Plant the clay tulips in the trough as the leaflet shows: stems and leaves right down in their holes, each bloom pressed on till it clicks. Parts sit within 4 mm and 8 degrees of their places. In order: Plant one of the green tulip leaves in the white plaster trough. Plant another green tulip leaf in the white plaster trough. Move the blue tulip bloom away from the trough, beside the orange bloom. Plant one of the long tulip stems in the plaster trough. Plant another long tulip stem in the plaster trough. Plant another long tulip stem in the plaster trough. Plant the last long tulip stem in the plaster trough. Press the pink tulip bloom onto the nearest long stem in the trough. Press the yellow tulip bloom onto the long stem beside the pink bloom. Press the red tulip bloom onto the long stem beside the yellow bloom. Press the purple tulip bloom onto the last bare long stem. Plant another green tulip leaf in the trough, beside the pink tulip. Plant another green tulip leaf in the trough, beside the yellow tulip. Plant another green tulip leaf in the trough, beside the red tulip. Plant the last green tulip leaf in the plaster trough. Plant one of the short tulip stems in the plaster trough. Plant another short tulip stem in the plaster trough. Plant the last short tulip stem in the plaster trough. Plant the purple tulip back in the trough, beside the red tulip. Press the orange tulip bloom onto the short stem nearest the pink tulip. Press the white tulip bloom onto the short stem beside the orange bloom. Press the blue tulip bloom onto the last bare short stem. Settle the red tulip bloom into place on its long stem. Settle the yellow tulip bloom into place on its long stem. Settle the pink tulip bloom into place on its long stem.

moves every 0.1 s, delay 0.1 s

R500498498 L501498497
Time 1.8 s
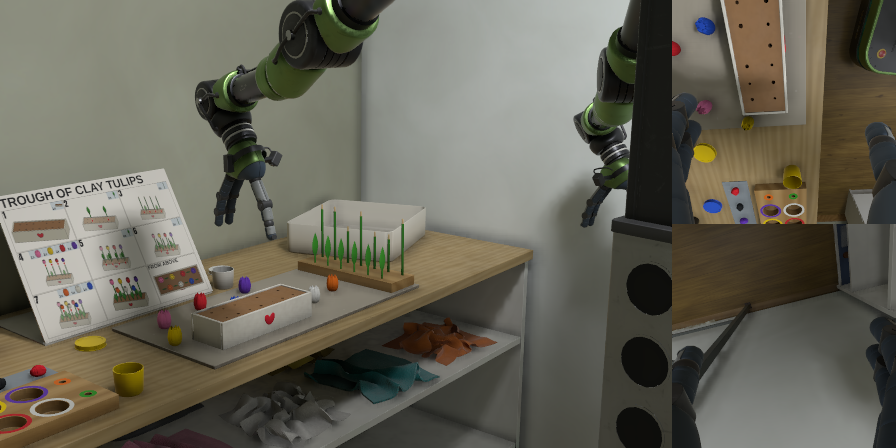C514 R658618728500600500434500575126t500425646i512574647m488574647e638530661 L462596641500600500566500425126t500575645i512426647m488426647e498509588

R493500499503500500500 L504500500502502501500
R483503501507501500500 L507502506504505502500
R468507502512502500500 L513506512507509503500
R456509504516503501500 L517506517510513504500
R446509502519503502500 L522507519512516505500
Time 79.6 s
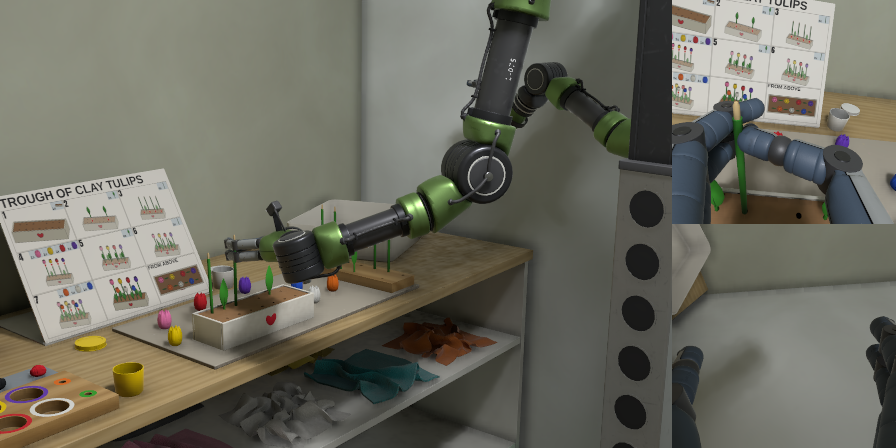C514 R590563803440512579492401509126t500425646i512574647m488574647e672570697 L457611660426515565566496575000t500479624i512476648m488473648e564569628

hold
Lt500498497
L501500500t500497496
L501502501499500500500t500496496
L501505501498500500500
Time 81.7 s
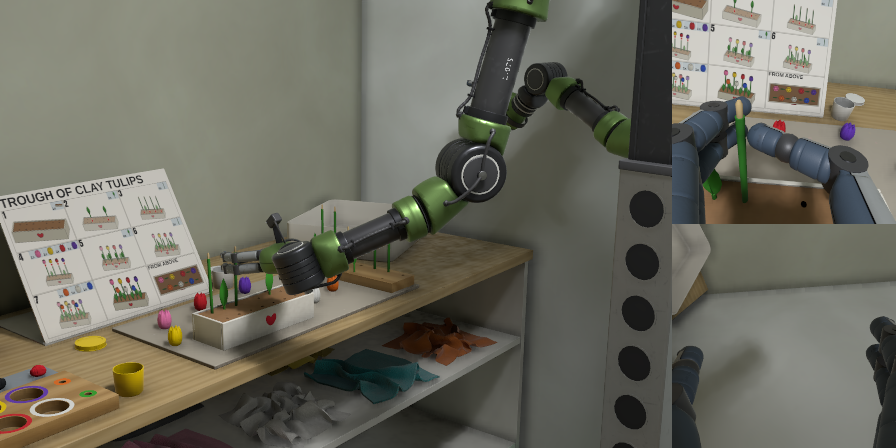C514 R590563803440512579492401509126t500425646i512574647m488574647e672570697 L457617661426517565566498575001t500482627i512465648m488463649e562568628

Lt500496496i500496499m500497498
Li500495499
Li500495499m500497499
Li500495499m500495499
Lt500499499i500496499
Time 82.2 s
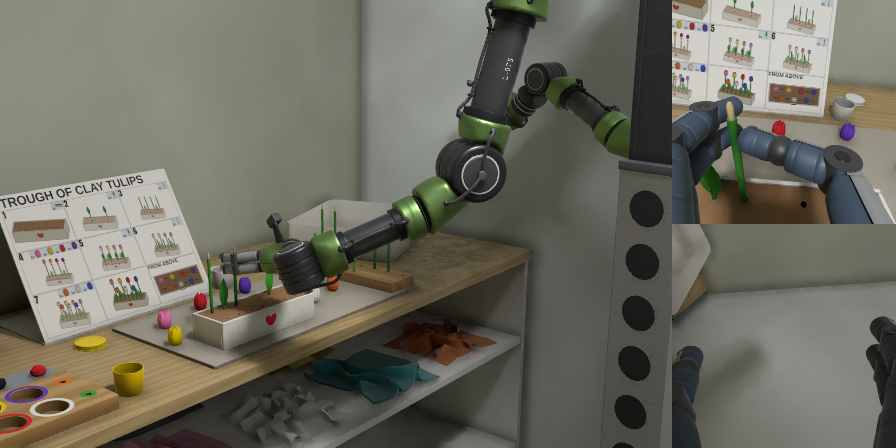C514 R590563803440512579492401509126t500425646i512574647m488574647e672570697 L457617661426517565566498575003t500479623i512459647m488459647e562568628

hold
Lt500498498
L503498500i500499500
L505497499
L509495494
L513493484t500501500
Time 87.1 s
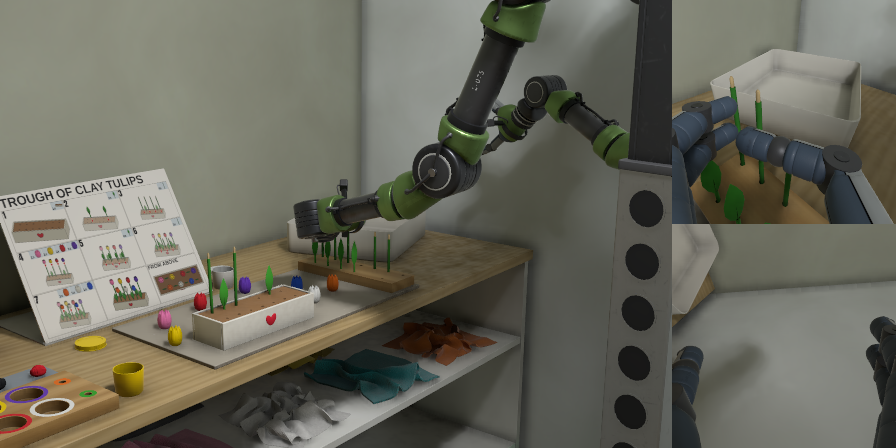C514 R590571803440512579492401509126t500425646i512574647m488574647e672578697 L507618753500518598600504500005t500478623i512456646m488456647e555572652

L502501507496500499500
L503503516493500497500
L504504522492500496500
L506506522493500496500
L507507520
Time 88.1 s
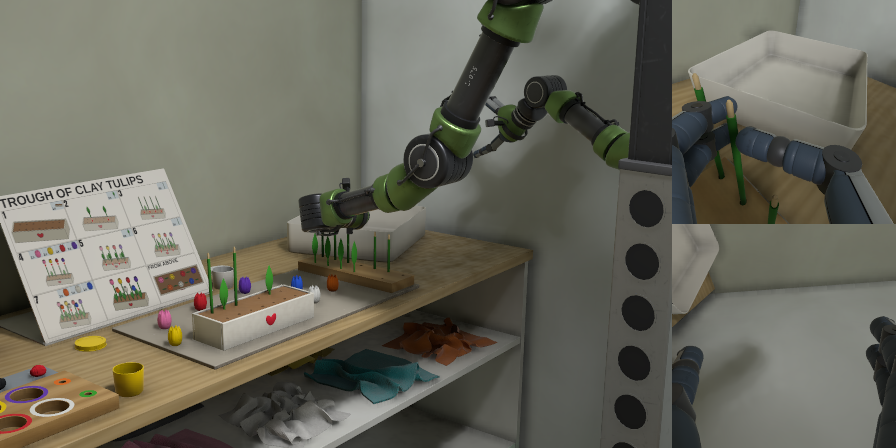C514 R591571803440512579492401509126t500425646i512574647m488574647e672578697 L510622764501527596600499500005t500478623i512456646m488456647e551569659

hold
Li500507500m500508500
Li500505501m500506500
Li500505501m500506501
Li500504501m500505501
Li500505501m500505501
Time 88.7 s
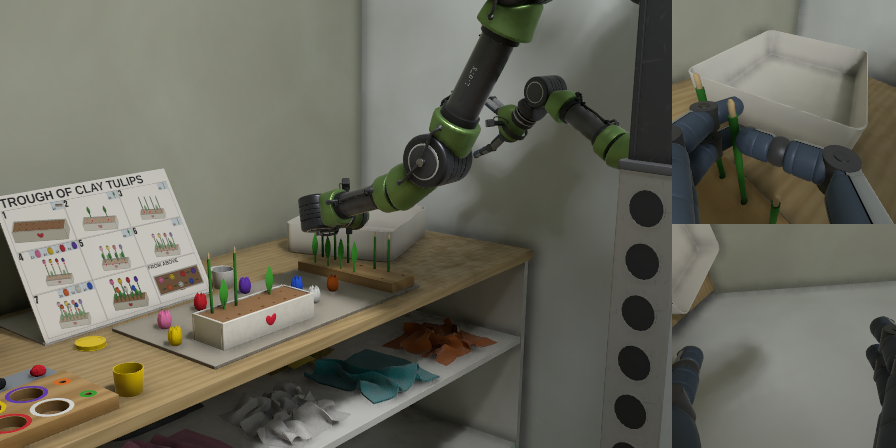C514 R591571803440512579492401509126t500425646i512574647m488574647e672578697 L510622764501527596600499500000t500478623i512461647m488462647e551569659

Li500506500m500506500
Li500506500m500506500
Li500506500m500506500
Li500506500m500506500
Li500505500m500505500
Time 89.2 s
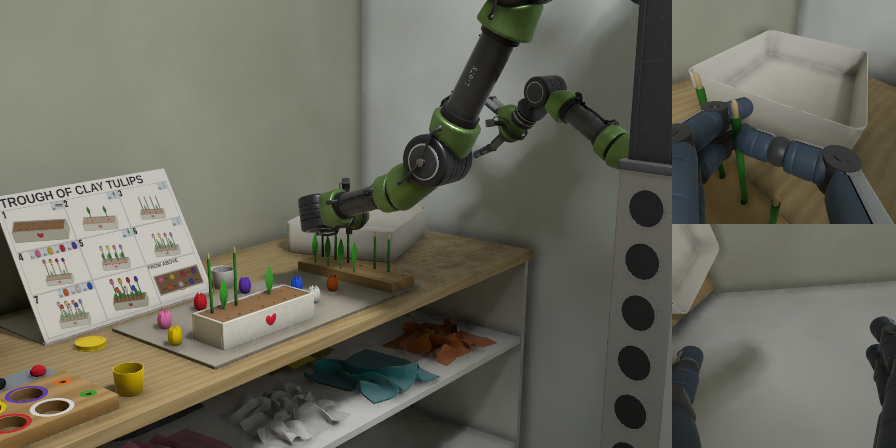C514 R591571803440512579492401509126t500425646i512574647m488574647e672578697 L510622764501527596600499500000t500478623i512469648m488469648e551569659

Lt500501501i500505500m500505500
Li500505500m500506500
Li500505500
Li500506500
L501498498501500500500t500499499i500506499
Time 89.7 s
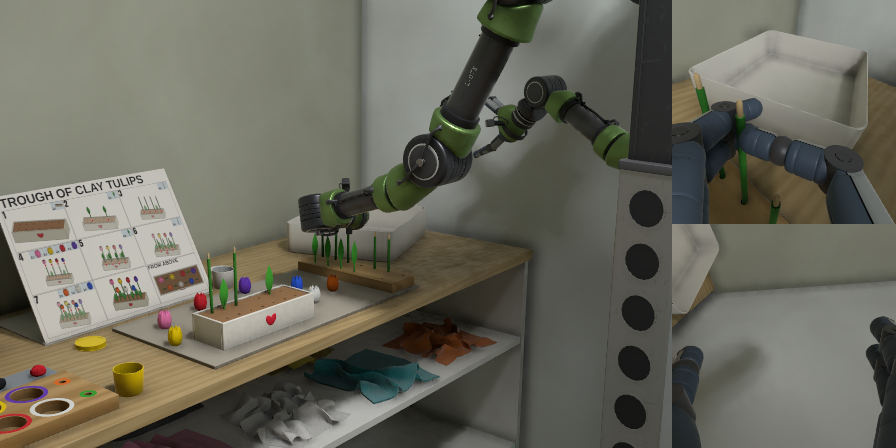C514 R591571803440512579492401509126t500425646i512574647m488574647e672578697 L510622764501527596600499500000t500480624i512476648m488472648e551569659

L501497497503500500500
L501492496504500500500
L501486497
L501477498502499500500t500497498
L501468499501497500500
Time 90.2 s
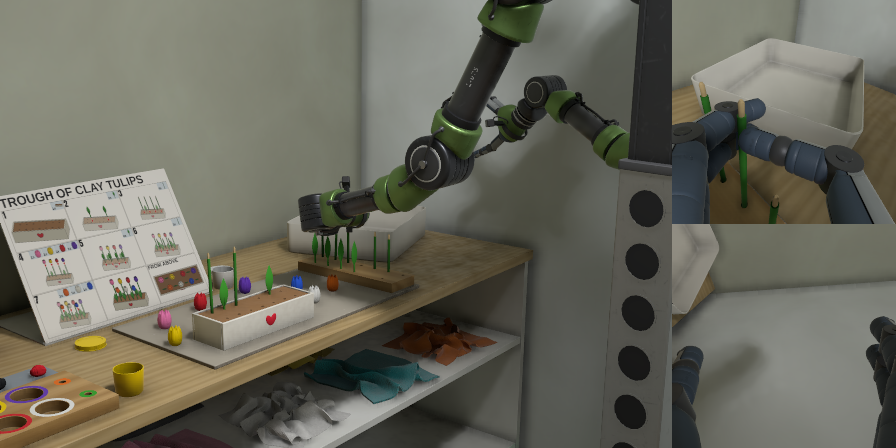C514 R590571803440512579492401509126t500425646i512574647m488574647e672578697 L510617763500524597600499500000t500479624i512477647m488472648e553570657

L500458498501495501500t500495497
L500447495501492501500t500495497
L496443487502490500500
L491445476502488500500
L484456463502488500500
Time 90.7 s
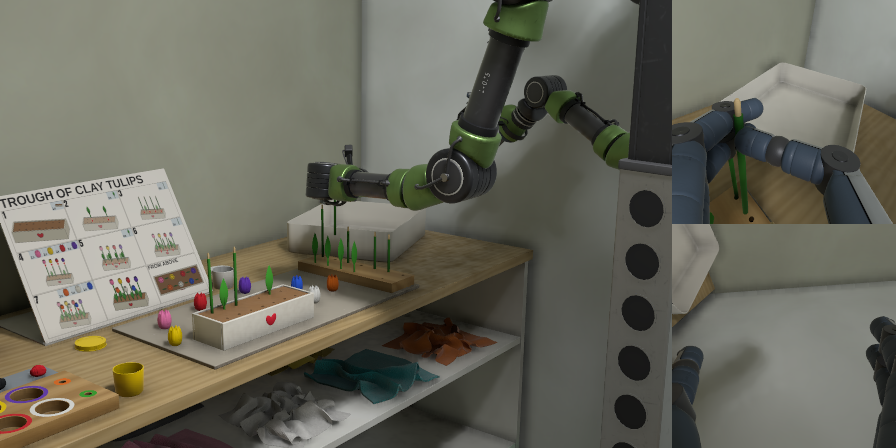C514 R591571803440512579492401509126t500425646i512574647m488574647e672578697 L508596759489523597599500512000t500477623i512475648m488471649e563575648

L479471451502488500500
L475482444502488500500
L473488441502488500500
L472489440502488500500
L472489440502488500500
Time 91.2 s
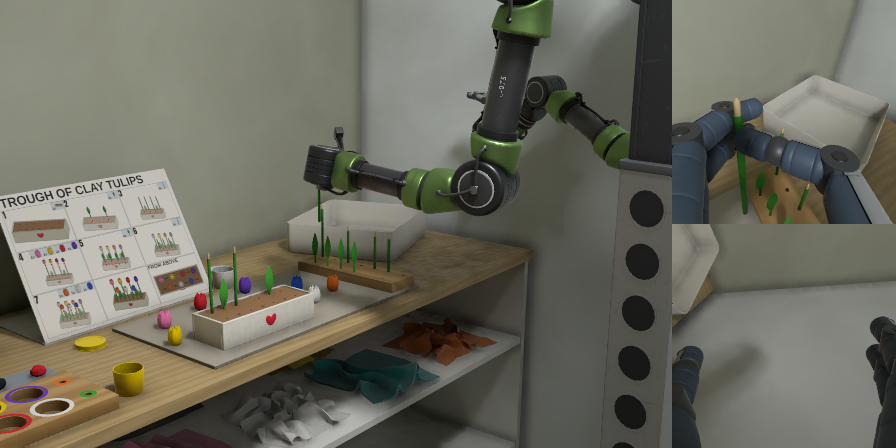C514 R590571803440512579492401509126t500425646i512574647m488574647e672578697 L498588738473521594596499528000t500477623i512475648m488471649e571577639

L473489440502488501500
L473489440501488501500
L473490440501488500500
L472490441501488500500
L472490441501488500500
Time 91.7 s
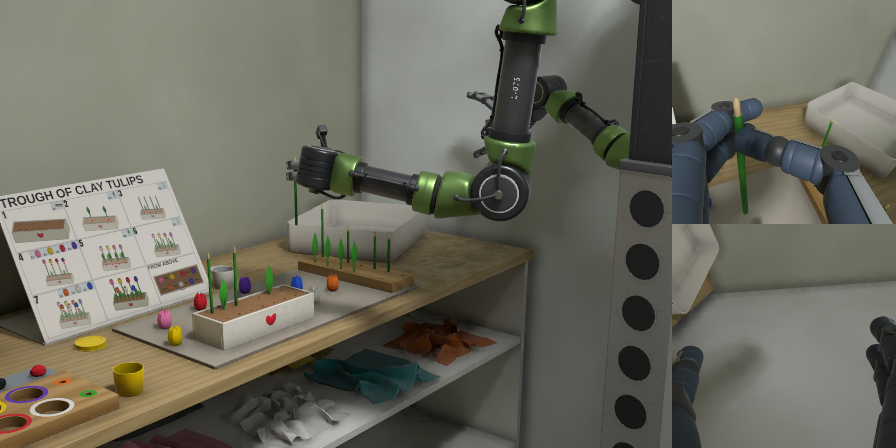C514 R591571803440512579492401509126t500425646i512574647m488574647e672578697 L486583712457519588590499544000t500477623i512475648m488471649e577578634

L472489441501488501500
L472491440501488500500
L472492440502487500500
L474502444502486500500
L478519451501486501500
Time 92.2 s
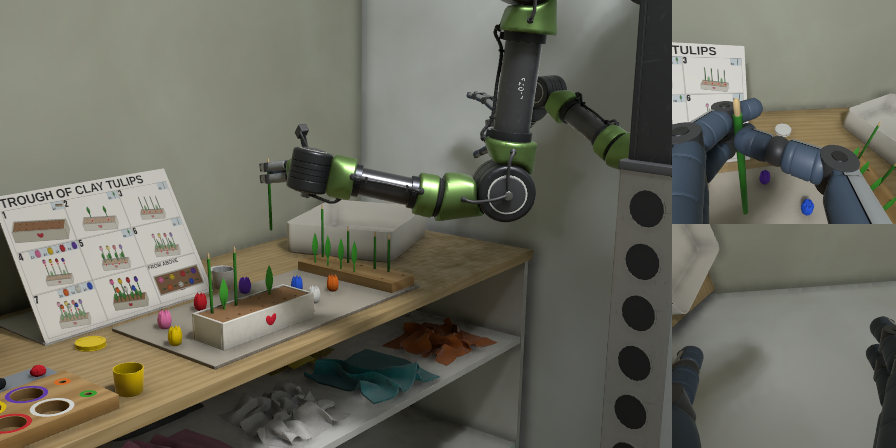C514 R590571803440512579492401509126t500425646i512574647m488574647e672578697 L472579684440518578579498561000t500477623i512475648m488471649e577578632

L483537463501487501500
L490550476501487500500
L495553487501489500500
L499548493500492500500
L500539496500495500500
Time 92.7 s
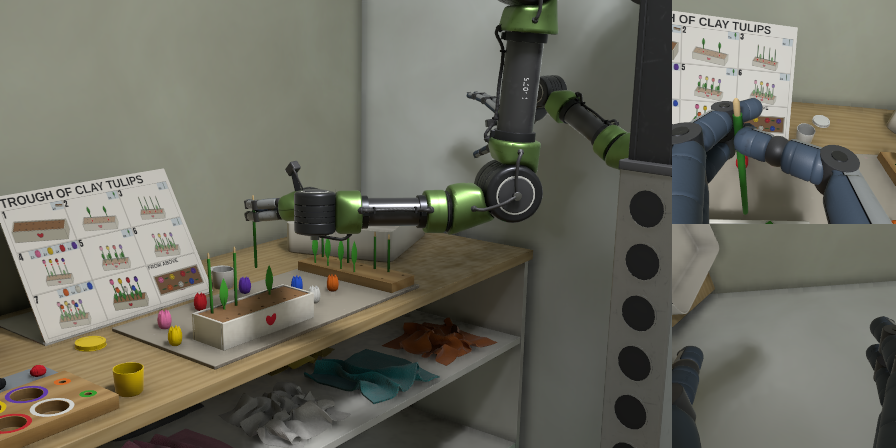C514 R590571803440512579492401509126t500425646i512574647m488574647e672578697 L466599673428516567568497574000t500477623i512475648m488471649e580578632

L501532498
L501523499
hold
L501504500
hold
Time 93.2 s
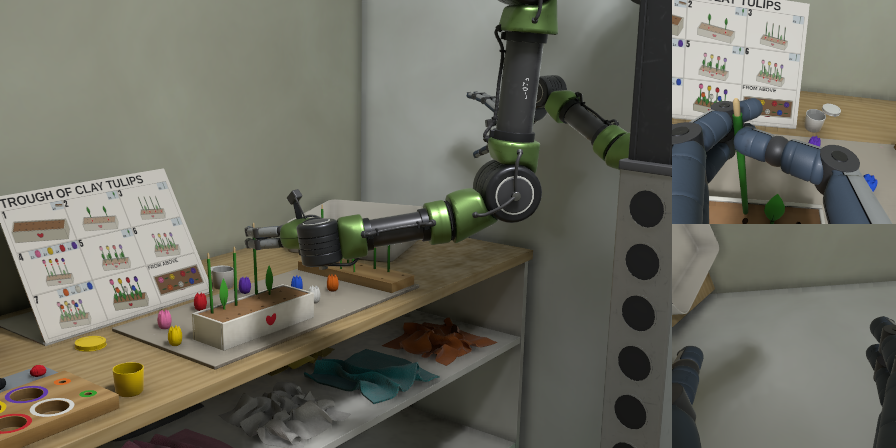C514 R590571803440512579492401509126t500425646i512574647m488574647e672578697 L466608673426516565566497575000t500477623i512475648m488471649e579578632

hold
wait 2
L503501498
L505502496
L505503496
L503503498
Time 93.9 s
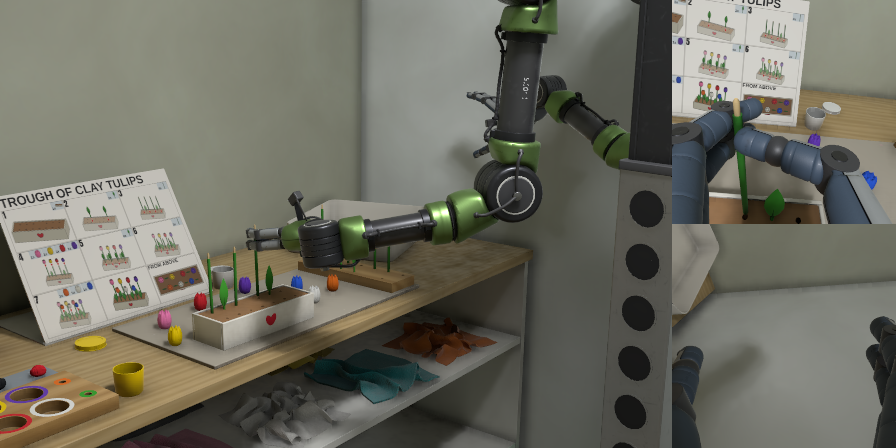C514 R590571803440512579492401509126t500425646i512574647m488574647e672578697 L467609672426516566566497575000t500477623i512475648m488471649e579578632

L501504499
L500505499
hold
hold
hold
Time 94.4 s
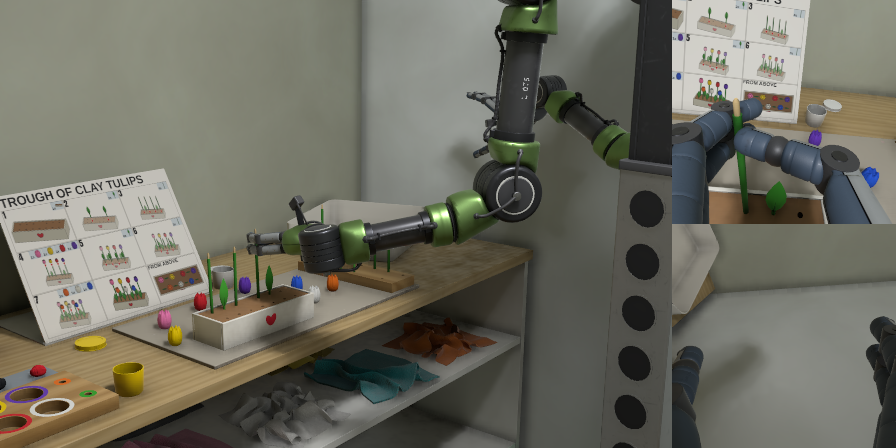C514 R590571803440512579492401509126t500425646i512574647m488574647e672578697 L467611672426516565566497575000t500477623i512475648m488471649e579578632

hold
hold
hold
L502499500
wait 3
L501501500
L501504501499500500500
L501506501
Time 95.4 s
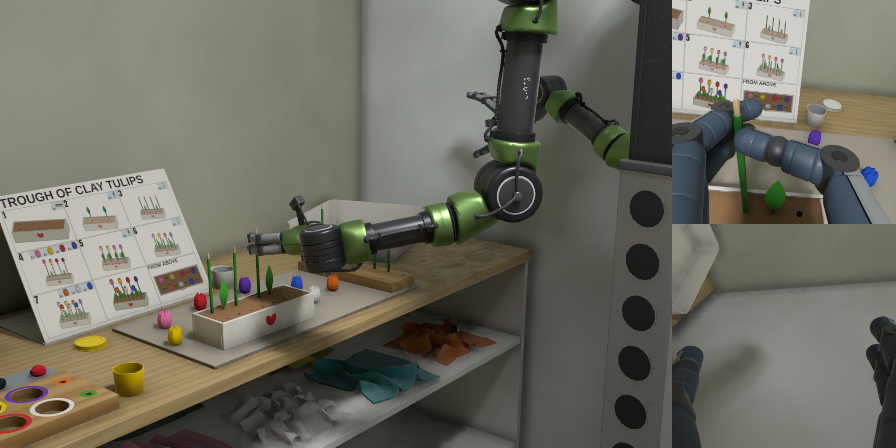C514 R590571803440512579492401509126t500425646i512574647m488574647e672578697 L467611672426516565566497575000t500477623i512475648m488471649e579578632

L501508500
L501510500499500500500
L501511500
L501509500
L501507499
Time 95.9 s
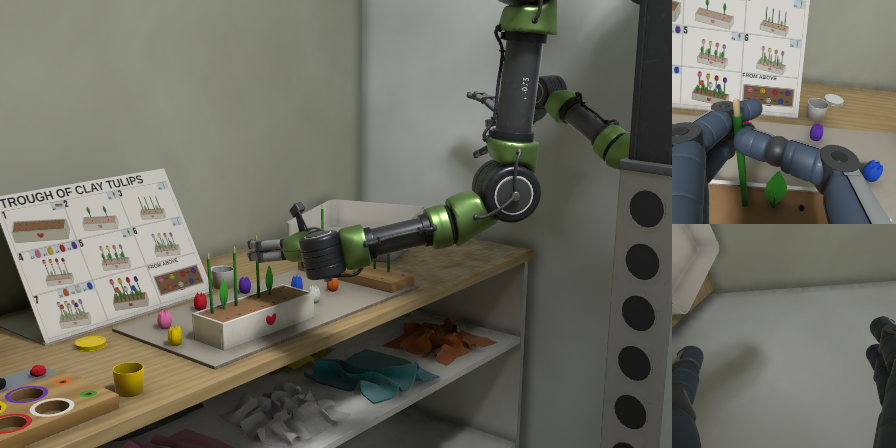C514 R590571803440512579492401509126t500425646i512574647m488574647e672578697 L467615672426517565566498575000t500477623i512475648m488471649e578578632

L501504499
L501502499
hold
hold
Lt500502500i500494500m500493500
Lt500504501i500492501m500492501
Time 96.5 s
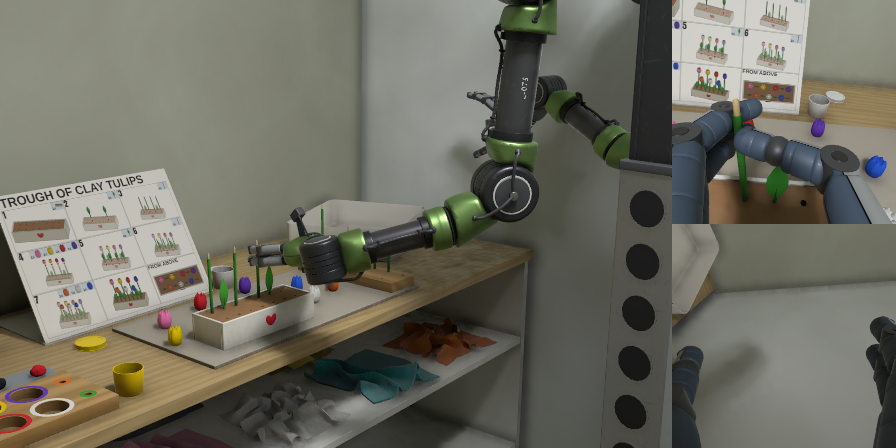C514 R591571803440512579492401509126t500425646i512574647m488574647e672578697 L467617672426517565566498575000t500477622i512474648m488470649e577578632

Li500492501m500491501
Lt500504502i500492501m500491501
Lt500499500i500494500m500496499
Li500496499m500497499
R501500499 Li500497498m500497498
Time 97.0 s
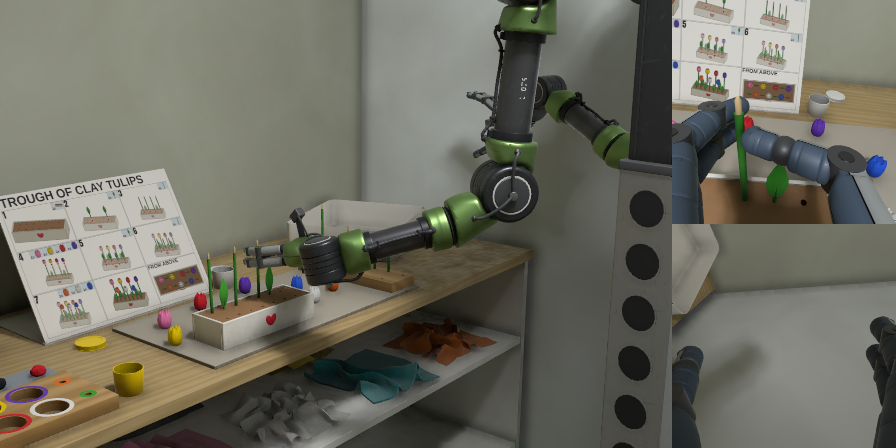C514 R590571803440512579492401509126t500425646i512574647m488574647e672578697 L467617672426517565566498575002t500480624i512464649m488460649e577578632

Li500496499
Li500495499m500497498
Li500494500
Li500495499
hold
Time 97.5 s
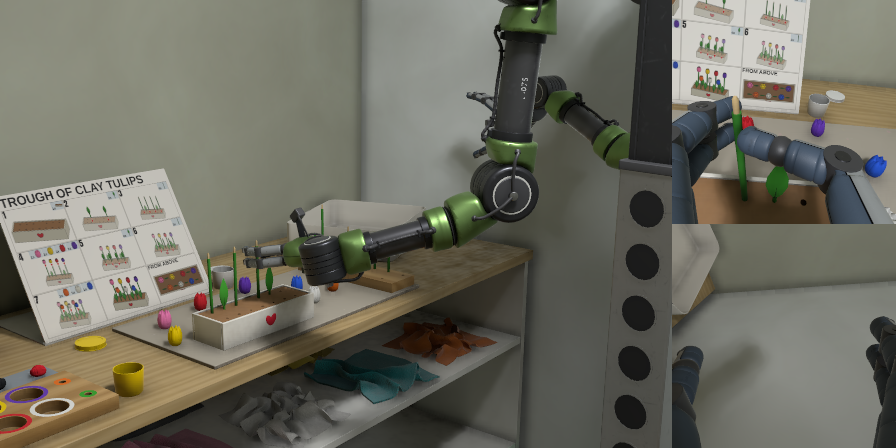C514 R590571803440512579492401509126t500425646i512574647m488574647e672578697 L467617672426517565566498575005t500479623i512457647m488456647e577578632

Lm500499500
hold
L502498500
L505497500
L509496494
L513494485
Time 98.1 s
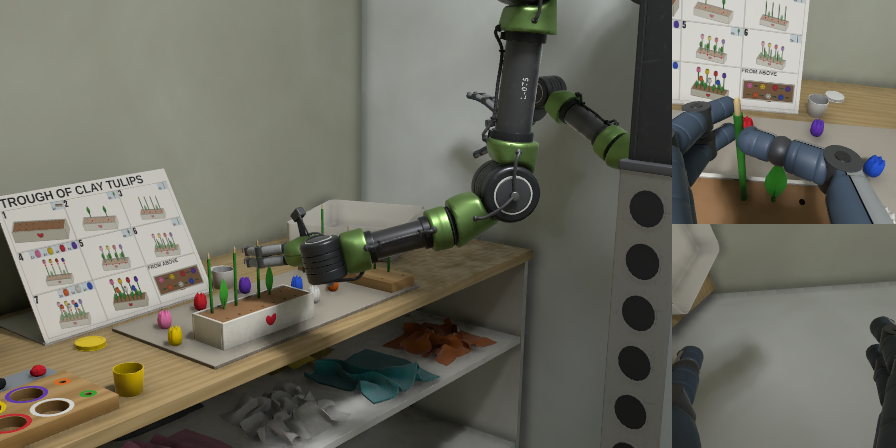C514 R590571803440512579492401509126t500425646i512574647m488574647e672578697 L468617672426517565566498575006t500479623i512456647m488456647e578578632

L520493482500501500500
L530494487500503500500
L542496498499505500500
L552499509499507500500
L552500524498509500500
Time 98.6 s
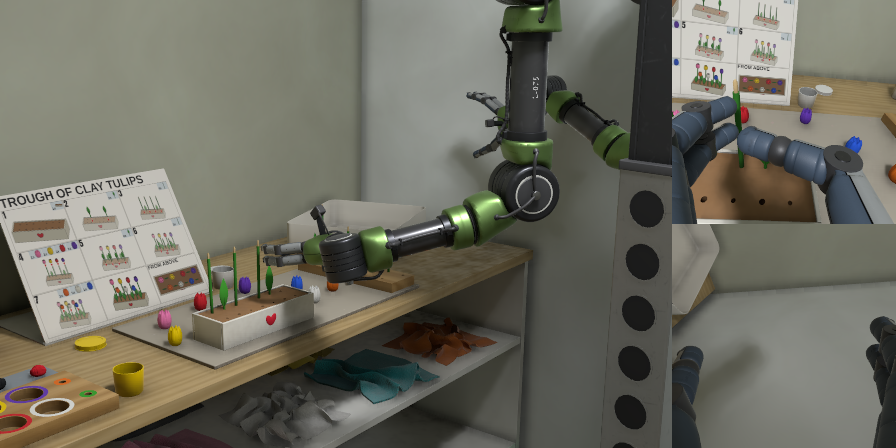C514 R590571803440512579492401509126t500425646i512574647m488574647e672578697 L482615668429518568569498572006t500479623i512456647m488456647e590578634

L544500538498511500500
L530500550498512499500
L517501557499511499500
L509501561499511499500
L505501563499510499500
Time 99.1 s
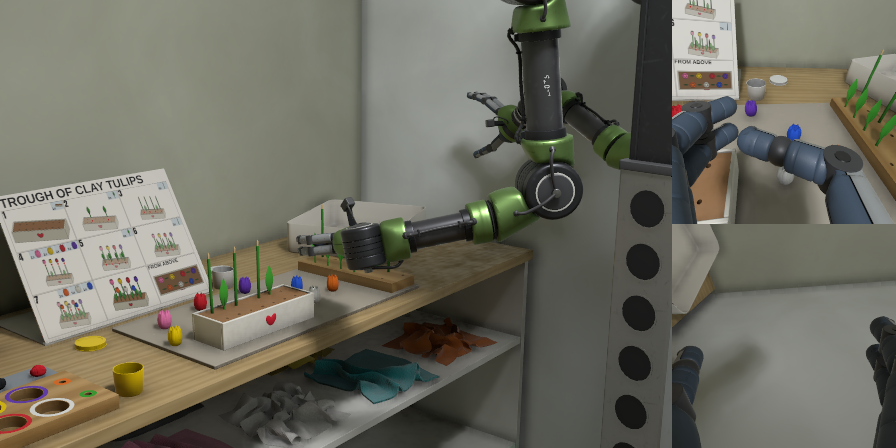C514 R590571803440512579492401509126t500425646i512574647m488574647e672578697 L495615690441521578580499560006t500479623i512456647m488456647e596577632

L504500564499510499500
L504500565498510499500
L504500565498510499500
L503500565498510500500
L503500564499510500500
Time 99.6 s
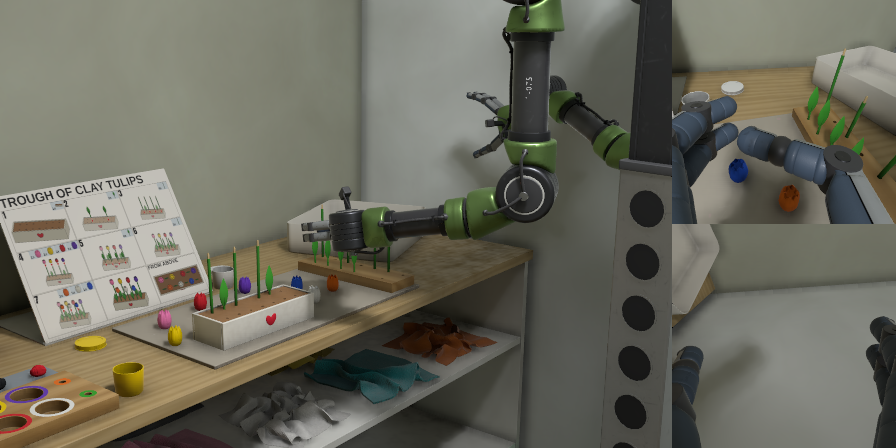C514 R590571803440512579492401509126t500425646i512574647m488574647e672578697 L497616715452524585587500549006t500479623i512456647m488456647e588578631

L503500564499510499500
L503500564499510499500
L503500565498510499500
L503500564498510499500
L503499562498509499500
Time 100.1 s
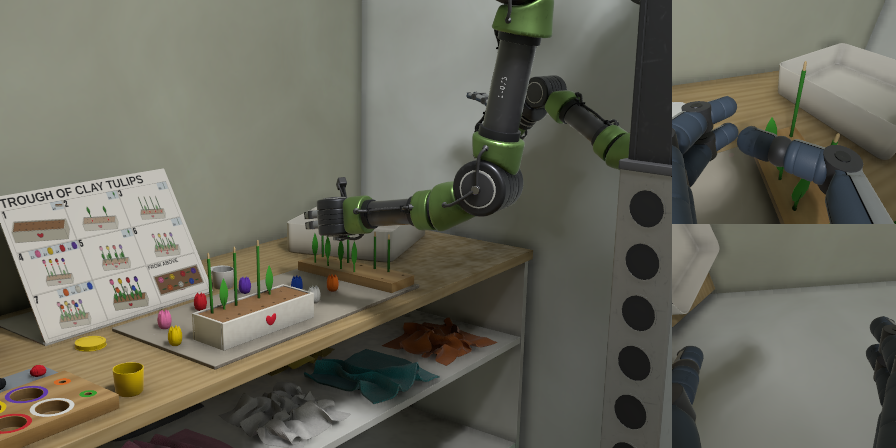C514 R590571803440512579492401509126t500425646i512574647m488574647e672578697 L499617747467526591594500534006t500479623i512456647m488456647e568577642

L503499554498508499500
L503499543499507499500
L503499528499505500500
L502499514
hold
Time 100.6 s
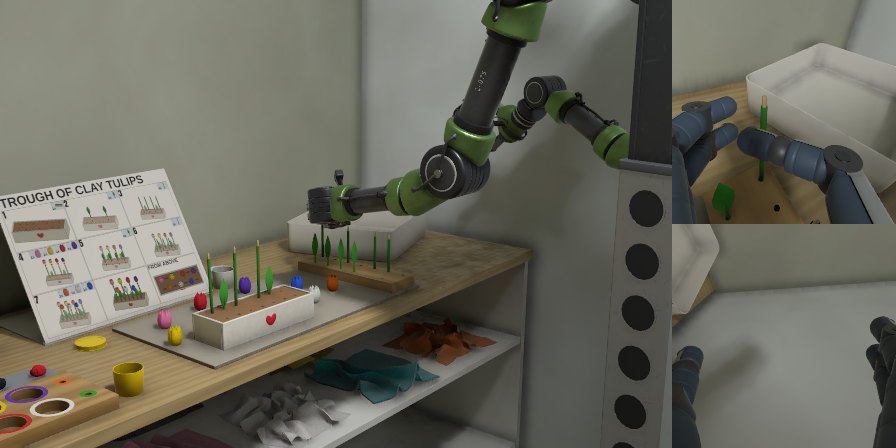C514 R590571803440512579492401509126t500425646i512574647m488574647e672578697 L500617764475528593597500526006t500479623i512456647m488456647e559573653

hold
hold
hold
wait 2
L502503505
L504506511501500501500
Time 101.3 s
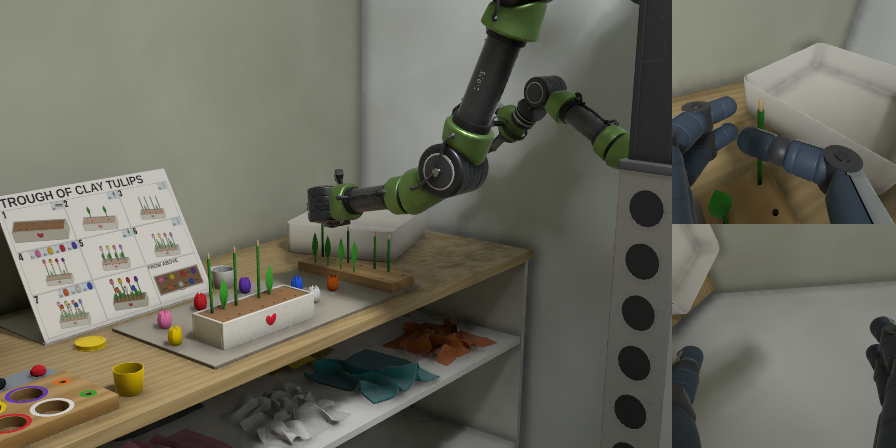C514 R590571803440512579492401509126t500425646i512574647m488574647e672578697 L500617764475528593597500526006t500479623i512456647m488456647e558572654

L504508515
L504509516501500501500
L504508515500500501500
L503507513
L501504508
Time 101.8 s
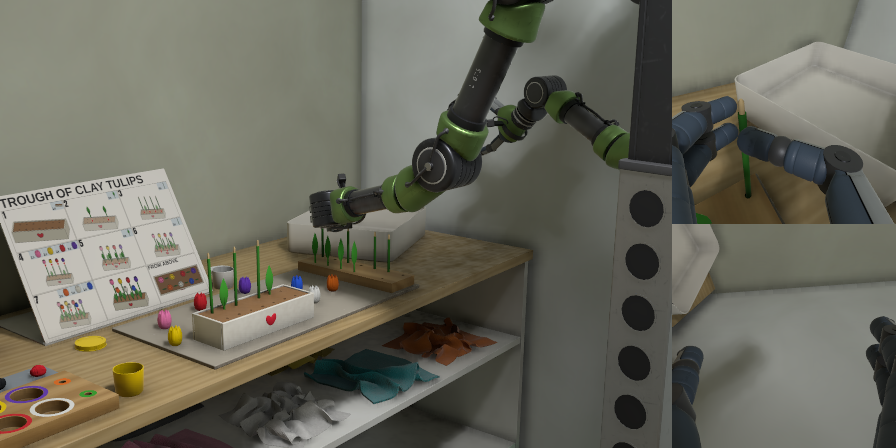C514 R590571803440512579492401509126t500425646i512574647m488574647e672578697 L501621771475527593597501526006t500479623i512456647m488456647e554570660

L500502503
L499500500
hold
hold
hold
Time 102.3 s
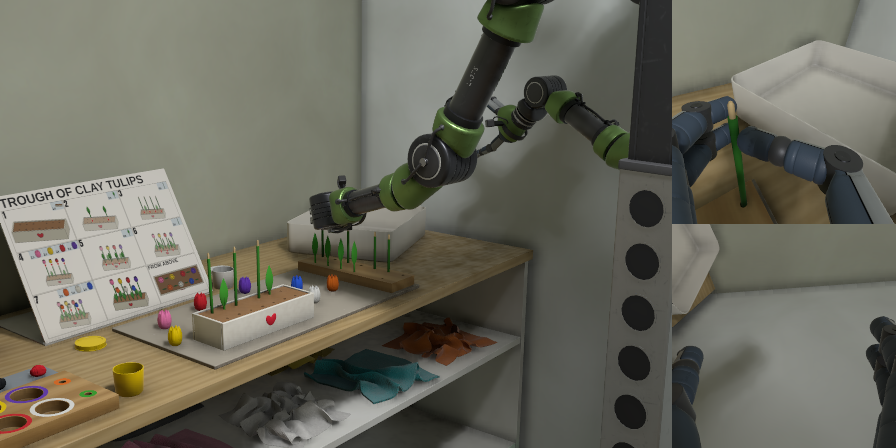C514 R590571803440512579492401509126t500425646i512574647m488574647e672578697 L501622773475527593597501526006t500479623i512456647m488456647e553569661

Li500507500m500508500
Li500506501m500506501
Lm500506501
Li500505501m500505501
Li500505501m500506501
Li500506500m500506500
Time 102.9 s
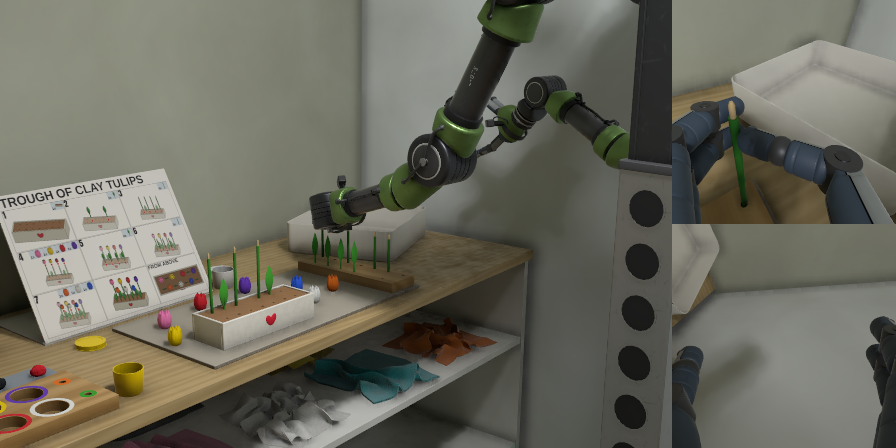C514 R590571803440512579492401509126t500425646i512574647m488574647e672578697 L501622773475527593597501526000t500479623i512462647m488462648e553569661

Li500506500m500506500
Li500506500m500507500
Li500505500m500506500
Li500505500m500506500
Lt500499500i500505500m500507499
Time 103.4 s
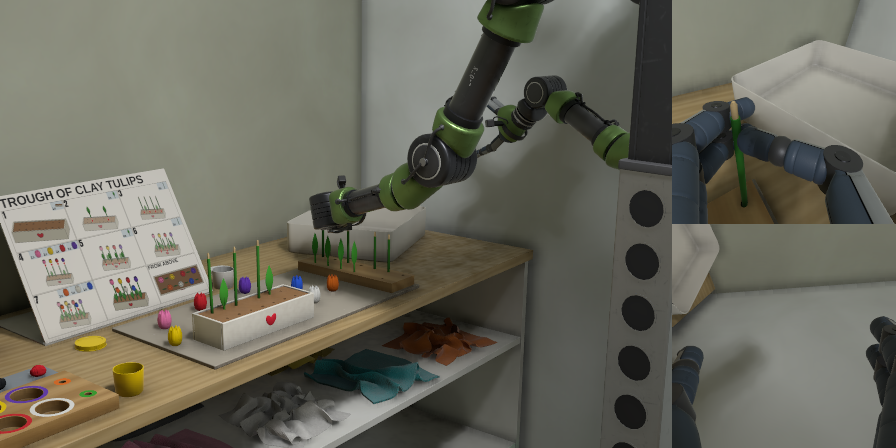C514 R590571803440512579492401509126t500425646i512574647m488574647e672578697 L501622773475527593597501526000t500479623i512470648m488471648e553569661

Li500505500m500507499
Lt500498499i500505500
Li500506500
L501498498501500500500t500497498
L501496496503500500500t500497497i500506499
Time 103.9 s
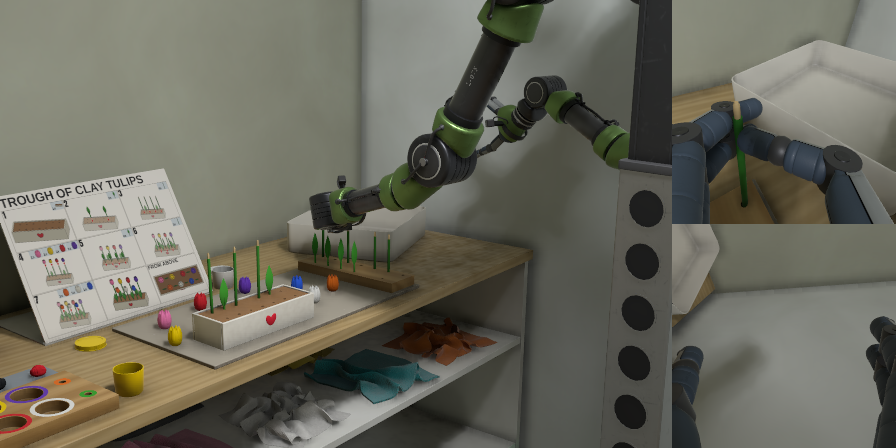C514 R590571803440512579492401509126t500425646i512574647m488574647e672578697 L501622773475527593597501526000t500479624i512475648m488473648e553569661

L501492496504500500500
L501486497
L501478498502499500500
L501471499501498500500t500501500
L500462495501496500500t500501501
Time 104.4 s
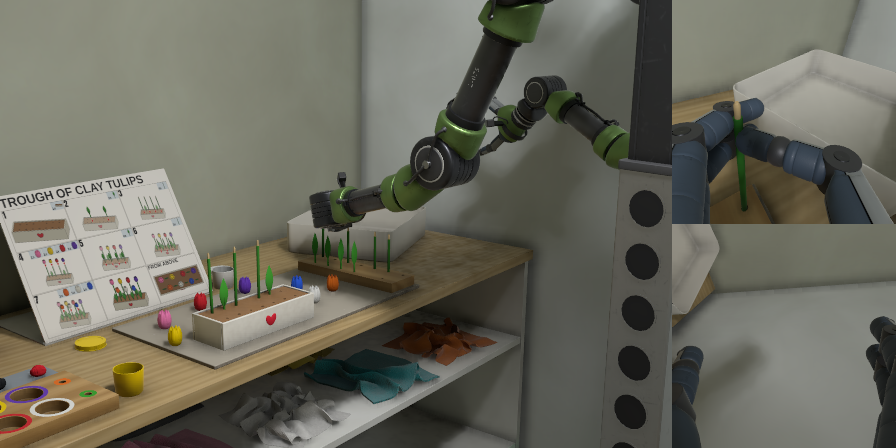C514 R590571803440512579492401509126t500425646i512574647m488574647e672578697 L501618772475524594597500526000t500478623i512476648m488473648e555570659

L498452488501494500500
L496447479502492501500
L494445471502491501500t500498499
L491448463502490500500t500496499m500503499
L489454456502490500500
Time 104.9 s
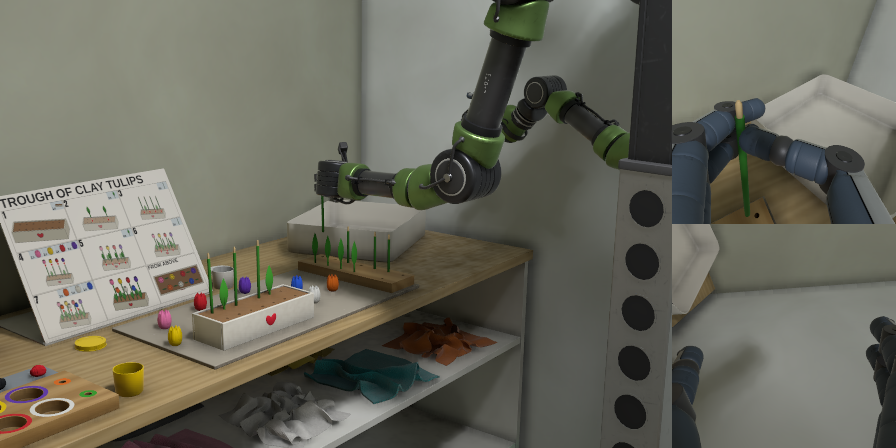C514 R590571803440512579492401509126t500425646i512574647m488574647e672578697 L499596764465522591593500536000t500480624i512477648m488474648e566576647

L487465450502490500500
L486479445502489500500
L485493441502488500500t500500498
L485504440502489501500t500501498
L484511439502490501500t500502498
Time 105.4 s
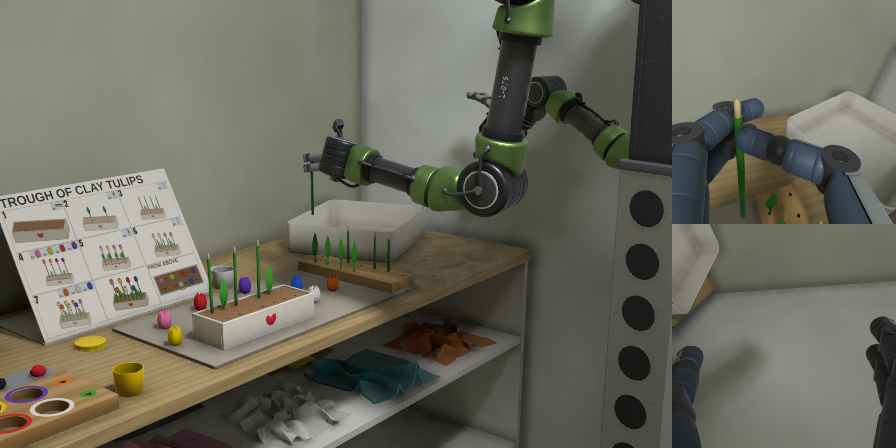C514 R590571803440512579492401509126t500425646i512574647m488574647e672578697 L493585741451521585586499551000t500479624i512476648m488473648e577578636

L484515440502490500500t500500498
L484517440501490500500
L484517440501490500500t500496498
L484517440501490500500
L485517440501489500500
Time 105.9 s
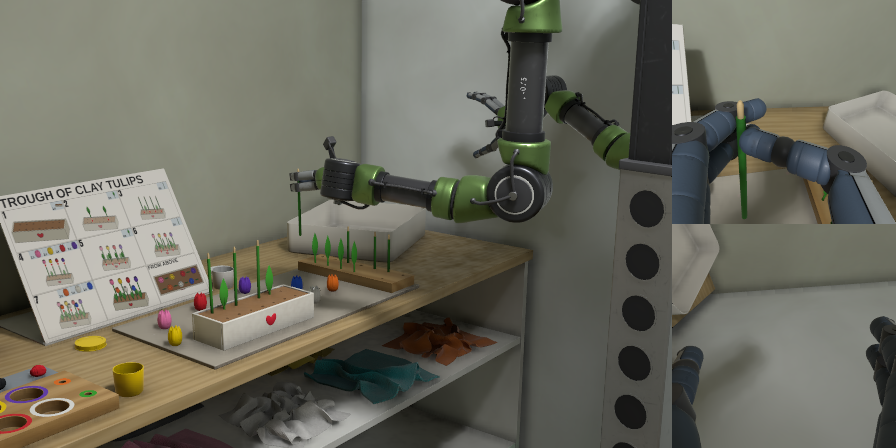C514 R590571803440512579492401509126t500425646i512574647m488574647e672578697 L485591715439519577578498562000t500480622i512478648m488475647e587578631

L485518441501489500500t500499501
L485520442501490500500t500499501
L486521448501491501500t500498501
L489522458501493501500t500497500
L493523471501495500500t500496499
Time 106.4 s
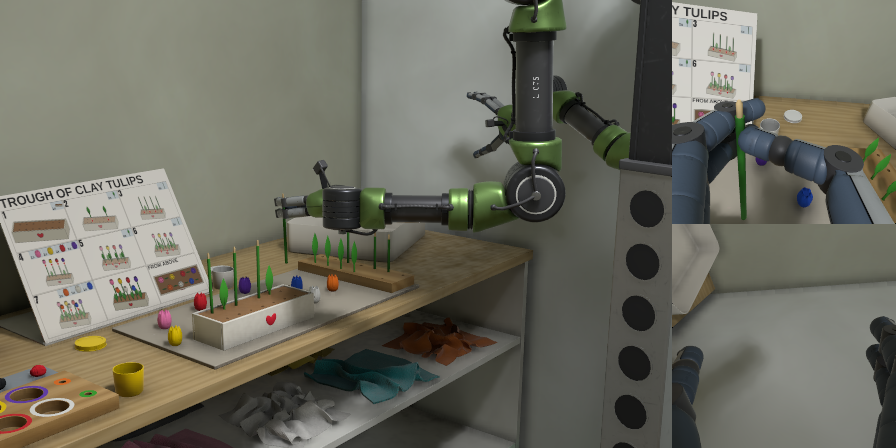C514 R590571803440512579492401509126t500425646i512574647m488574647e672578697 L478600690429517568569497573000t500479624i512477648m488474648e591578632

L496524482500497500500t500496497
L499520491
hold
hold
hold
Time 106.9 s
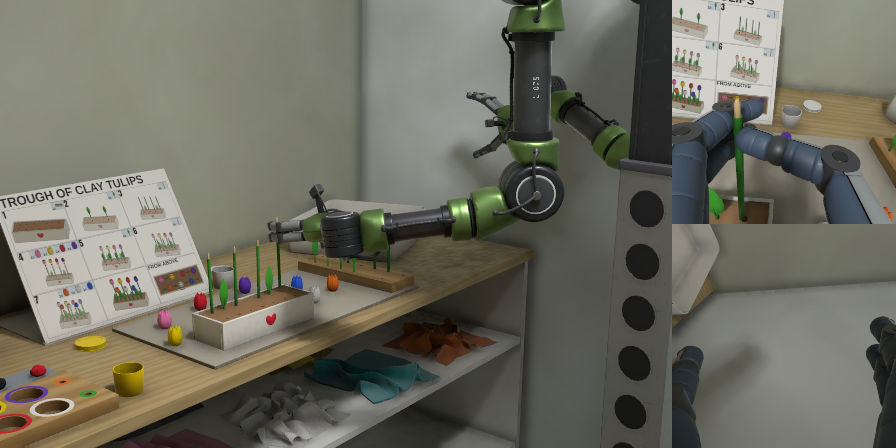C514 R590571803440512579492401509126t500425646i512574647m488574647e672578697 L476608684426517566566497575000t500478624i512475648m488473648e589578632

hold
L500501501
L500502503
L500503503
L501503501
L501504500
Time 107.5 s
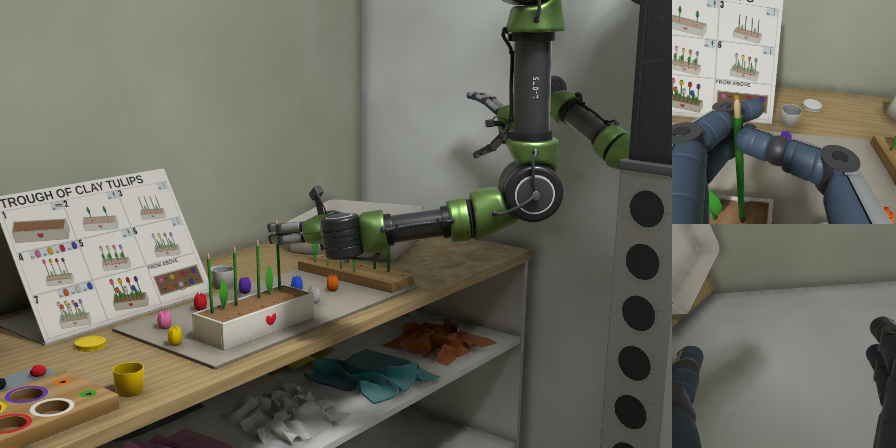C514 R590571803440512579492401509126t500425646i512574647m488574647e672578697 L476609685426517565566497575000t500478624i512475648m488473648e589578632

L501505499
hold
hold
hold
hold
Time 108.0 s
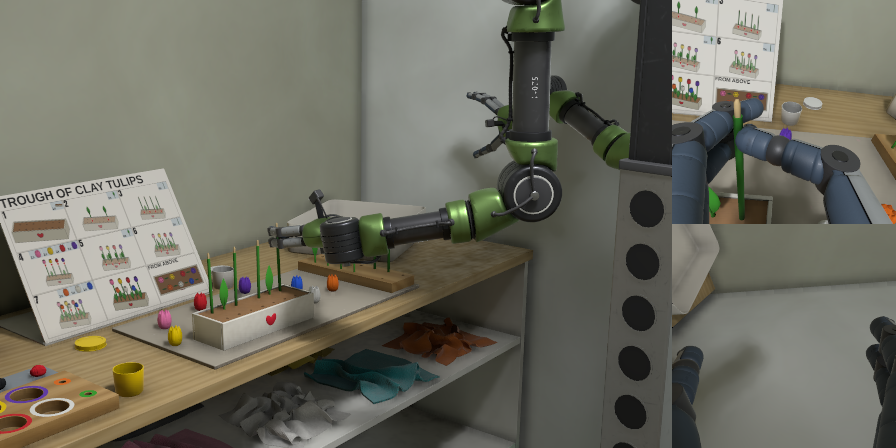C514 R590571803440512579492401509126t500425646i512574647m488574647e672578697 L476611685426517565566497575000t500478624i512475648m488473648e588578632

L502501498502500501500
L503503496503500502500
L503506496504500502500
L503507496
L502509498502500501500
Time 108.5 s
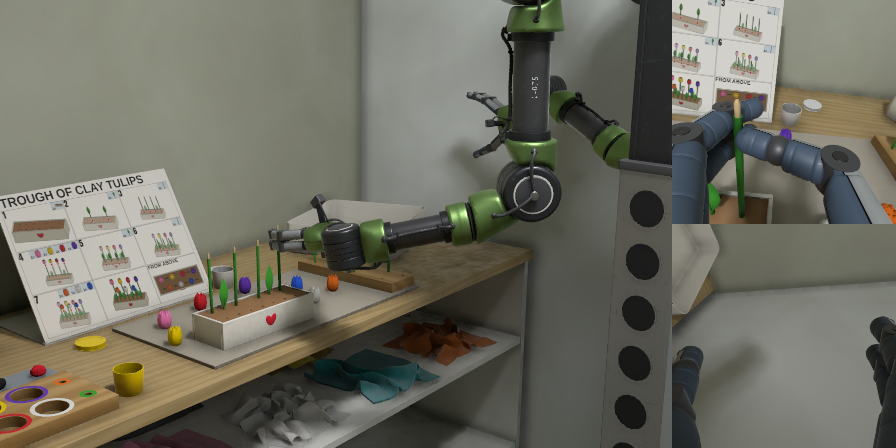C514 R590571803440512579492401509126t500425646i512574647m488574647e672578697 L477612684426513566566496575000t500478624i512475648m488473648e588578632

L502510498
L501510499
L501508499
hold
hold
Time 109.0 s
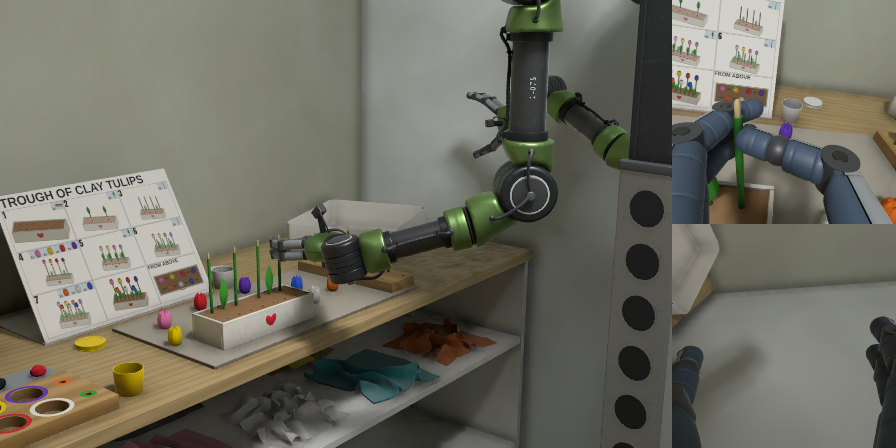C514 R590571803440512579492401509126t500425646i512574647m488574647e672578697 L477616684426512566566495575000t500478624i512475648m488473648e586578632

L501501499
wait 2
Lt500501499i500492501m500492501
Lt500502499
Lt500503499i500492501m500492501
Li500492501m500492501
